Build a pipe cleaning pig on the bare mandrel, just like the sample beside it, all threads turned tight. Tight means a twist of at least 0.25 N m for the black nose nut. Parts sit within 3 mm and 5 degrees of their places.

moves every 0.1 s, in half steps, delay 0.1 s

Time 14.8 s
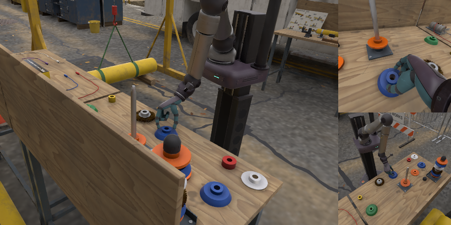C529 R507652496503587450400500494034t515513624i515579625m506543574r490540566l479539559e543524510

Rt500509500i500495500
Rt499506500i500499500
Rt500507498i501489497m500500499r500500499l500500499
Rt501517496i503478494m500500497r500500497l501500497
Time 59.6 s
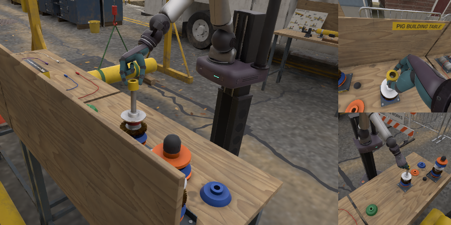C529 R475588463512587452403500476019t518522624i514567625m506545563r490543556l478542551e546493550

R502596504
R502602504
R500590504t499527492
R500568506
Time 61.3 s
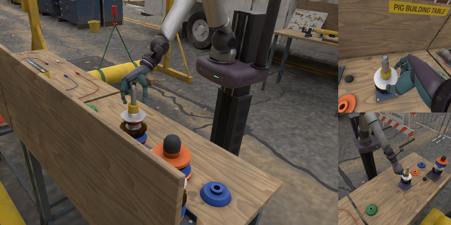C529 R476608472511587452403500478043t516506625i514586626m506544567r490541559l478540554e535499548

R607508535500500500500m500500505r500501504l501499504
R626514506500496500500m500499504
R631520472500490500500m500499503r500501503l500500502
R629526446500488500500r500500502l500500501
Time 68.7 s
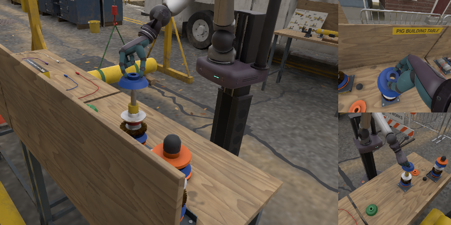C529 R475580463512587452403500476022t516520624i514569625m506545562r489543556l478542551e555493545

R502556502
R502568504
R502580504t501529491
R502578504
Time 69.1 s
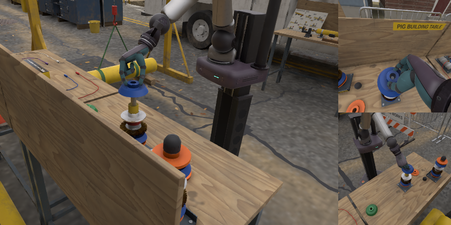C529 R475588463512587452403500476022t516520624i514569625m506545562r489543556l478542551e550494544

R500564504
R500540504
hold
hold
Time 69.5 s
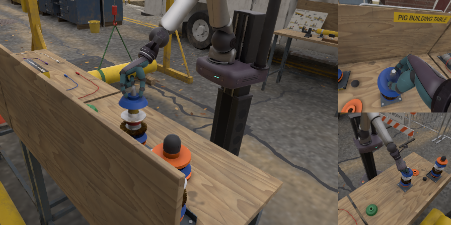C529 R475600463512587452403500476022t514520624i514569625m506545562r489543556l478542551e540497544

hold
Rt503528492
hold
hold
hold
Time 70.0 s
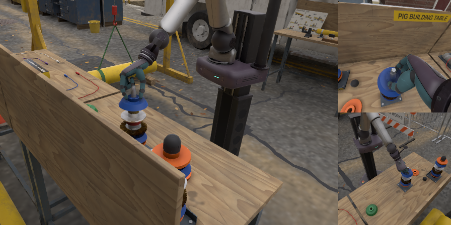C529 R475600463512587452403500476022t515520624i514569625m506545562r489543556l478542551e540498545

Rt501514497i503486496
R500496508t499500500i500499500
R499492514t500498500i500502500
R499486526t500496500i500504500
R500480548t500492500i500511500m500499503r500499502l500499501
R507476566t500481500i500522500m500499507r501497503l501497503
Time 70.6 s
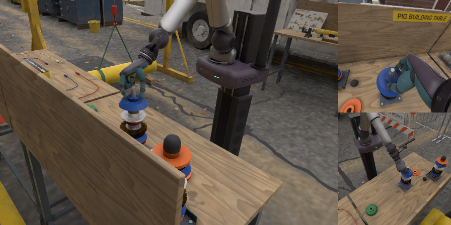C529 R475599465512587452403500476027t515516624i515573625m506545563r489543556l478542551e540496547

R531476573500498500500t500486500i500518500m500498507r500498506l500499504
R559476567500496502500t500492500i500510500m500500506r500499504l501499503
R592478544500492502500m500500505r500500503l500501504
R617482521500490500500m500501504r500500502l501499504
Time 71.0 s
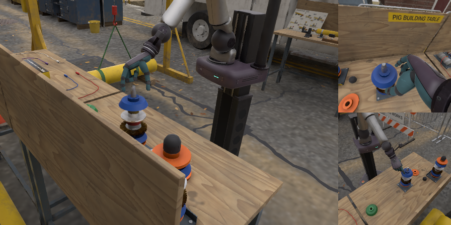C529 R478596474512587452403500476051t515501624i514592626m506543570r490540561l478540555e542493556

R628496494500486500500t500501500r500500502l501499504
R628512468500484500500r500500502
R611536443500482500500i501499500r500500502
R591558424500480500500r500500502
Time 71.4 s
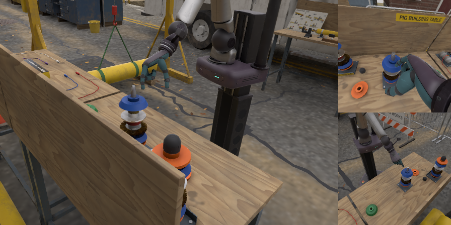C529 R496595475514587452405499470051t515502625i514592626m506544574r490540564l479539559e550489561

R570578413500480498500
R552590408500482498500e411558420
R542598408500482498500
R534604409500484500500
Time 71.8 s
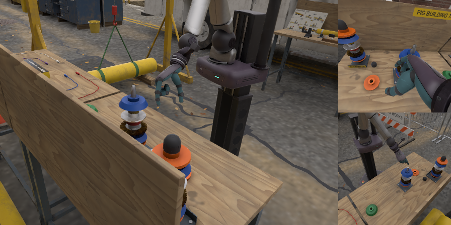C529 R510608460520587455409500459051t515502625i515591626m506544574r490540566l479539560e538497548

R530606411498484500500
R528610413498484500500
R526612417498484500500
R524614421500486500500
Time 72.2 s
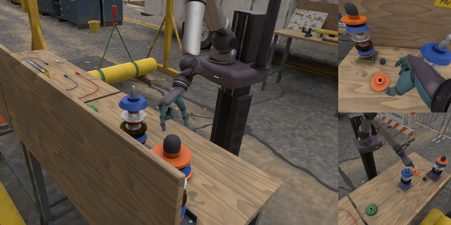C529 R514622448524587457412500452051t515502625i515591626m506544574r490540566l479539560e529507537

R521614433500488500500
R516612447500492502500
R509594466498494502500
R507570482
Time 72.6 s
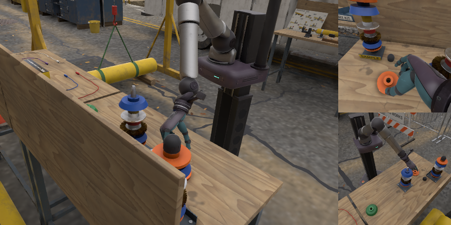C529 R518640436527587459416500446051t515502625i515591626m506544574r490540566l479539560e521524525

R502542494
R502522500
hold
hold
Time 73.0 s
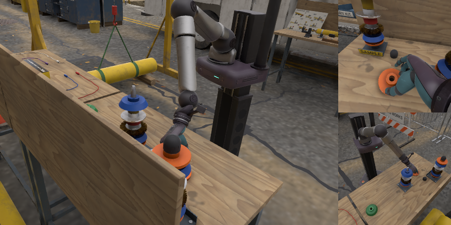C529 R518650433527587458417499444051t515502625i515591626m506544574r490540566l479539560e517534521

hold
hold
R500518502500500498500t501505500i500496500
R502536502t501511500i500490500
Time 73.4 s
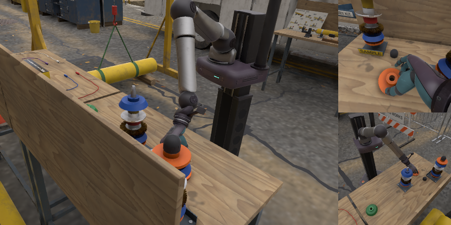C529 R518651433527587458417500444049t515503625i515590626m506544574r490540566l479539560e517534521

R502538502t500511500i499490500
R500526502t500510500i500490500
Rt500510500i500489500
Rt500509500i500487500
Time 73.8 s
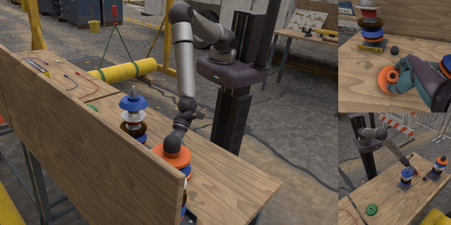C529 R519656433528587459417500444032t515515625i515579626m506544574r490540566l479539560e515538520

Rt500509500i500493500
Rt500501500i500497499
Rt500509498i501488497m500500499r500501499l500500499
Rt501519495i503477493m500500497r500500497l500500497
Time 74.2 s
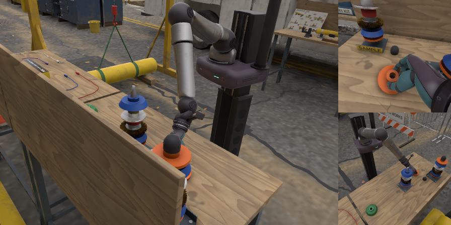C529 R519656433528587458417500444023t516520625i515572626m506544574r490540566l479539560e515539520

Rt501527492i504471490l501500497
R502498502i504473491m500500497r500500497
R502486502t501529491i504472490m500500497r500500497l501501497
R500468504m500500497
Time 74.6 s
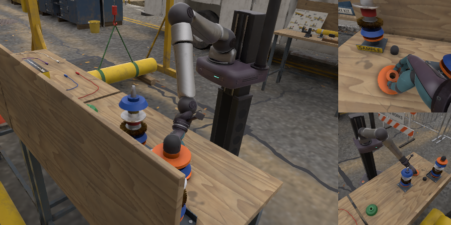C529 R519656433528587459417500444021t516521624i516570625m506544570r490540562l479539556e515539520

R496436506t501520495i503478494m500500497r500500497l500500498
R491406512t501512498i502486497m500500497r500501497l500500498
R485380517t501514497i502485496m500500497l500500498
R481366521t501517496i502482495m500500497r500501498l500501498
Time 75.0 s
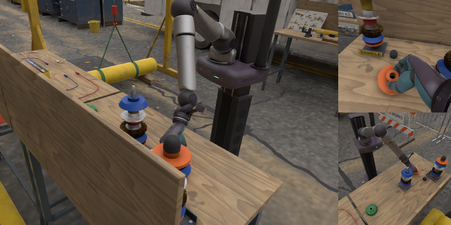C529 R518646434528587458417500444022t515520624i516570625m506544566r490540559l479540553e517532522

R475358525t501520495i502479494m500500497
R473356529t502523494i503476493m500501498r499501499l500501499
R469356533500498500500t502526493i503474492l500501499
R462358534t502529491i504472490r500501499
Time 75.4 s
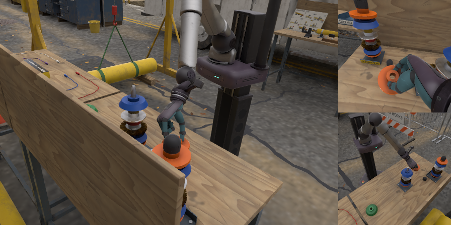C529 R514625437528587458417500445022t515520624i515570625m506545563r490541557l478541552e526515530

R454362538r500501499l500501499
R448366542500498500500r500501499
R440370545500496500500t502528492r500501499
R434374549
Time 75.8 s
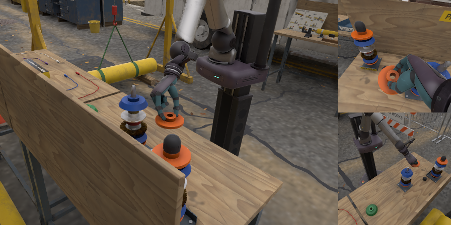C529 R506601444528587459418500443021t515521624i514569625m506545563r490543556l478542551e538499543

R428378553500496500500
R421386557500496500500
R411400560500496500500e510480544
R401420566500496500500t502527492i505473491
